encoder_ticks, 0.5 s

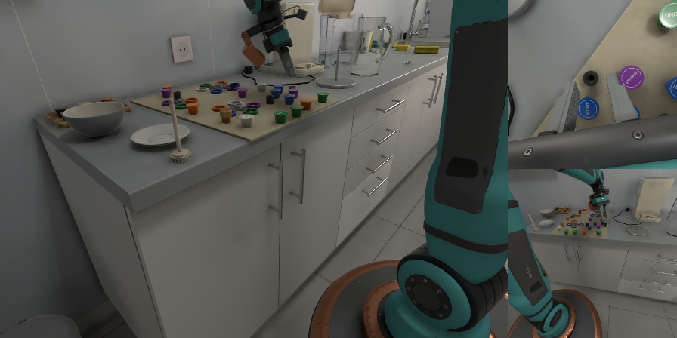R joints 21 4 101 -21 85 -62, 588 -285 928, -27 -27 -92, -71 71 0, 33. Camera 109 511 1085, 55 -69 -47, -79 -61 -3
2285,2091,3193,1815,3019,1338,33

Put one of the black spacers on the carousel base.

2293,2101,3231,1811,2972,1348,33
